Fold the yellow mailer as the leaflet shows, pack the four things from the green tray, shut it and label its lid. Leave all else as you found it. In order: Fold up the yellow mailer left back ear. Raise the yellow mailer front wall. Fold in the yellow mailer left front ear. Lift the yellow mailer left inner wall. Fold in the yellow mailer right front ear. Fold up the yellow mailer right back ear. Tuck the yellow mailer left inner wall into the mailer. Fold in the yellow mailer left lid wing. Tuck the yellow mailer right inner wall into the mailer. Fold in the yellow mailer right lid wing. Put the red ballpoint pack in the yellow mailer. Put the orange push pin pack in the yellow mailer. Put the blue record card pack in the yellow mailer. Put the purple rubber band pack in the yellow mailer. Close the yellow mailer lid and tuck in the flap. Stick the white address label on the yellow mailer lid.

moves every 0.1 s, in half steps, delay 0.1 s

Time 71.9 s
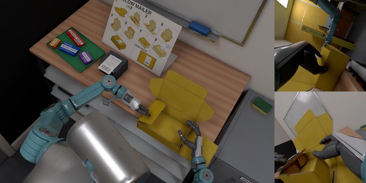C557 R561793388427511567564478573048t527539624i521597625m508608624e550786275 L519789410567574493450552569024t515481624i515426625m506457575e421766390

Ri500489500m496484501
R498518499496498502500t496499500m495491501
Rt496505499m495501500
Rt497508498m495504500
Rm494504500
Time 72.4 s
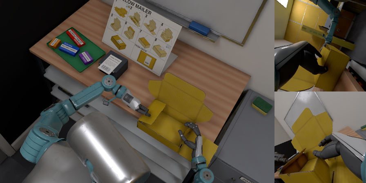C557 R561793388427511567564477574034t526542623i521584625m509598625e550786275 L519789410567574493450552569024t515481624i515426625m506457575e421766390

Li500501500
Rt499500500m494500500
Rm494498500
hold
hold
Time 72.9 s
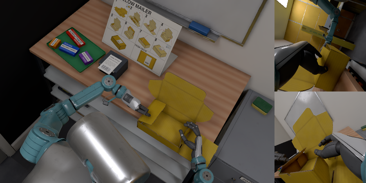C557 R561793388427511567564477574031t525547622i521584625m509602624e549786275 L519789410567574493450552569025t515481624i515426625m506457575e421766390

R501516498497500505500t500499500 L500508493504494509500t500495500i500506500
R501518498498500503500 L496514483507486519500
R499518497 L493516477507484523500
R500518496498500503500 L493516477507486523500t500496500i501507500
R499518497 L498514485507488523500i501507500
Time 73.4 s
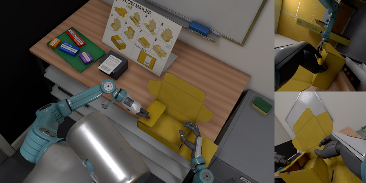C557 R561794387427511567563475573030t526547622i521584625m509602624e549787275 L517791407557582502437542565019t515476624i514428626m506457575e416766390

L504512493507490526500t500501500i501508499
R500516500495500504500 L508510498508492529500t501494499i501510498m500500499
L507512500507492530500m500500498
L506514501507490530500i501507498m500500498
L508514503508490529500m500500498
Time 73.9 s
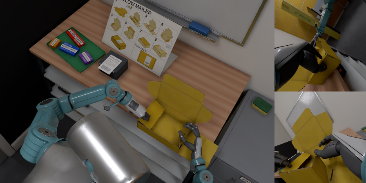C557 R561794387427510567563473573031t525547622i521584625m509602624e548787276 L517793406533594513423518561013t514474624i515434625m506457573e418760395

L508516503510492530500i501505499
L507516504509492531500t502495499
L507518504509492531500
L505518503508492529500
L505518503508494529500t501495499m500500499
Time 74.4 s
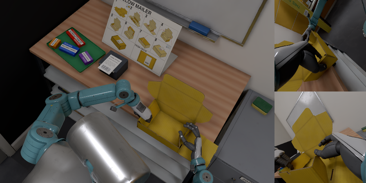C557 R561794387427510567563473573031t525546622i521584625m509602624e548787276 L518796406508597522417495556010t515472624i516437624m506457572e426757398

L505518503508494529500t501493498i501504499
L503516502511494528500t501492499i501506499
L503516502512496526500t501491498m500500499
L501520503511496528500t501491498i501506499
L500522504512496526500t501489497i501506498
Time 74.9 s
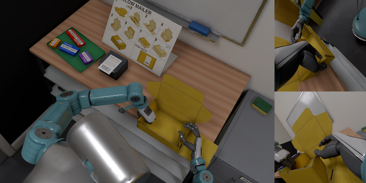C557 R561794387427510567563473573031t525546622i521584625m509602624e548787276 L518798407484594530419470550008t516472624i516439624m506457570e437754400

L497522505507496519500t501487496i501507498m500500499
L494520506504498509500t501484496i501508498
Lt501485496i502511497
Lt501484496i502512497m500500499
R501502503500500500500 L501502503500500500500t501483495i502513496
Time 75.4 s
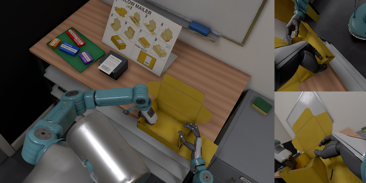C557 R561794387427510567563473573032t525546622i521584625m509602624e548787276 L518798406477591533421462548010t516473624i516439624m506457569e442753400

Lt501481495i502514496
Rm496497500 Li502515495m500499499
Rm497494500 Lt501480494i502516494
Rm497492500 L502504501
R502508501m497491500 Lt502479493i503517493m500500499
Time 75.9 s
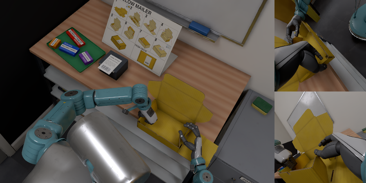C557 R561793387427510568563472572030t525546622i521584625m506599624e547787276 L518798407478592533420464548009t515472624i516440624m507456568e441753400

R500512500495500504500m497491500 L499506502500500500500t502478493i503518493
R499520497490500508500m497491500e513496491 L494510501496502495500
R499524497487498509500m497492500e515496488 L494512501498502499500t502477492i503517493
Re509498494 L497518501503498514500t502476492i503518493m500500499
L501518498507498519500t503476492i504519492
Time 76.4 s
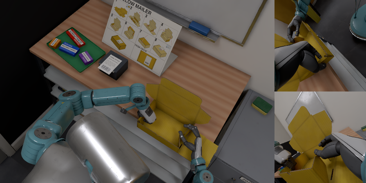C557 R561794387427511567563475573026t525546622i521584625m508591624e549786275 L517799407479592532420465549003t515468623i516444622m507456567e439753400

Lt503475491
Lt503474490i503517492
hold
Lt504472489i504519491m500500499
R501518503494500506500m497498500 L498512499497500501500i502521490
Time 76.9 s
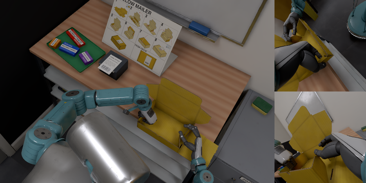C557 R561794387427511567563475573026t525546622i521584625m508591624e549786275 L517799407474590535422459547000t516467623i518447622m507456566e443753400

R502518504495500504500 L498510499492502495500t503476491i502516492m500499498
R502518504 L498510499493502496500t502481494i502512495m500499498
Lt502483495i501510496
L498510499499500502500t502485495i501508497
Rm497499500 Lt502486496i501507498
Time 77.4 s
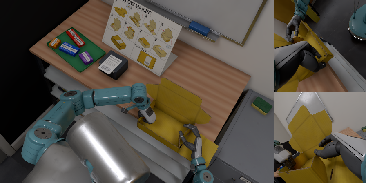C557 R561795387427511567563474573026t525546622i521584625m510591624e549786275 L517799407478592531420465549001t516467623i517447623m507455563e440753400

Lt502487497i501506498
R502502501500500500500 L502502501500500500500
Li501507497
hold
hold
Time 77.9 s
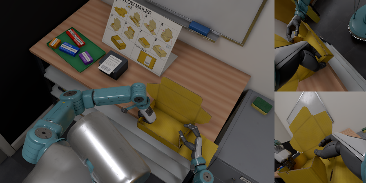C557 R561794387427511567563472573026t525546622i521584625m509591624e549787275 L517799407479593531420465549001t516467624i517446623m507455563e440753400

hold
R501512503495500504500 L500508500498500499500t502488496i501507498
R501516503494500506500m498498500 L498510499496502495500t502489496i501506498
R502516504497500505500 L497508501492502490500
R503514507498500503500m497499500 L496506502488502485500
L496504502487504483500t502488497i501507498
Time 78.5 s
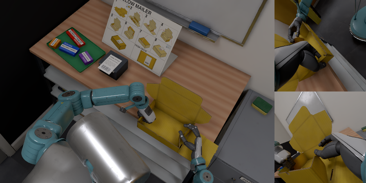C557 R561795387427510567563474573026t525546622i521584625m510591623e549786276 L517799407483594528419470551001t516466623i517446623m507455563e438754400

R502514504496500502500 L496502502487504483500
L496502502487504483500i501508497
L496502502486504482500i501510497
Rm498499500 L496500502486504482500t502489497
L498500503487502483500
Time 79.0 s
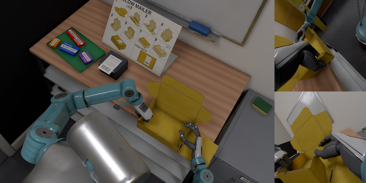C557 R561795388427511567563472572027t525546622i521584625m511592623e548786277 L516799408500598517418490556000t516465623i516445624m507455563e430756399

L498500503t502488497i502512496
L499502502498500496500
Lt502491497i502510496
Rm498499500 Lt502493498i502509497
Lt502490497i502511495
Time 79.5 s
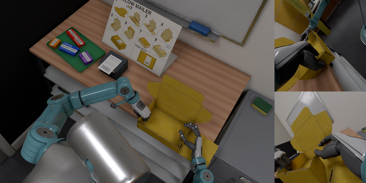C557 R561795388427511567563472573027t525546622i521584625m512593623e548786277 L516798408508599512418500557000t516464624i516445625m507455563e427758398

L500510500t502489497i502512495
L500518500
L500524500
Rm498499500 L498528499t502488496
L498532499t500487496i501510496
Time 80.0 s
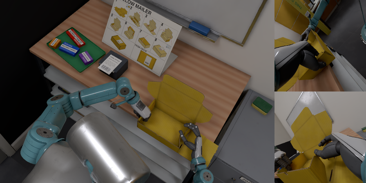C557 R561795388427511568563473573027t525546622i521584625m512594623e548786277 L517799408509599512418500557000t516465624i517446624m507454561e427758398

L498534499
hold
R501510503
Rm498498500
hold
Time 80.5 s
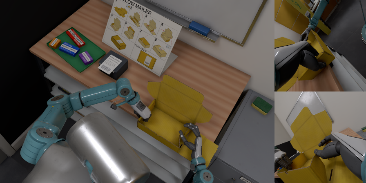C557 R561795388427511567563473573028t525546622i521584625m513595623e548786277 L517799407509599513418500557001t516466624i517447624m507454560e428758397

hold
L502502504500500500500
hold
Rm499499500
hold
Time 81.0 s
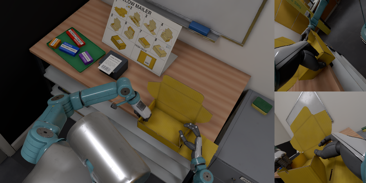C557 R561795388427511567563473573027t525546622i521583625m513594622e548787277 L517799408508599513418500557000t516466624i517447624m507455562e428758398

L502502501
hold
hold
hold
L502502501
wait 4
R502504501494500506500t493479503i500494500m490481503 L498516499499500502500t500491497i501506497m500500501
R502502501487500509500t490465502i500499500m489483503 L497530498t500498499i500502499
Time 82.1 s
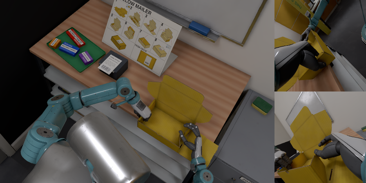C557 R561795388427510567563474573028t525545622i521583625m514594622e548786277 L517799408509599513418500557000t516466624i517447624m507455562e428758398

R500502500484500511500t491460501i500507500m490488503 L495530497498502503500t500501500i500499500m500500501
R498508499484500511500t493460497i500514500m492501501 Lt500501500i500498501
R498512499484498511500t492458494i500516500m493511501 L494522499t500501500i499497501
R499512497484498511500t491458489i500514500m492519500 L493514500t500501500i499497500m500500502
R503504495486498508500t491465487i499509500m491521499 L493506500497500501500t500505500i499491500m500500504
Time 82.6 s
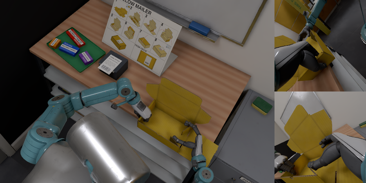C557 R561792388426511567565486575084t522495624i522596626m505591627e553785273 L517800408508599512418500557005t515470625i516445625m507454560e428758398

R507496493490498505500t491476488i500507498m491518497 L496496500t500511500i499485501m500502510
R503486492t491485491m492513497 L499480497497500498500t500513500i499482501
R497478493498496499500t492491494i500503499m495508497 L504466498497500493500t500509500m500501510
R494476494503492488500t494497497m495505498 L504458498495500492500m500500509
R490480496508488476500t498502501m499504498 L505458496494502494500m500500505
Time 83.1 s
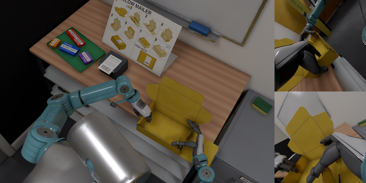C557 R561787387425514565564489576096t510471615i521604625m496610625e559783269 L517794407511599510418503557027t515482625i515425625m507456572e427758398

R490486496511486471500t500505503m501502499 L505464496494502494500i500499500m500500501
R490486496512486470500t500507504m503500500 L504472498496500495500
R490488496510486469500t504510505m507496501 L503484499499500497500
R490488496510486469500t504511505m507494501
R492488495512486470500t503510504 L500500500
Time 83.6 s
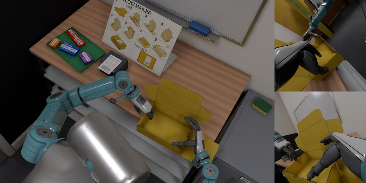C557 R558784385424531557546464581096t513483621i521606624m502609625e562782271 L518787406515599507419508558028t515484625i515424625m507456574e427756399

R490488496510486473500t502506502
R492492497506492483500t501502501
hold
hold
hold
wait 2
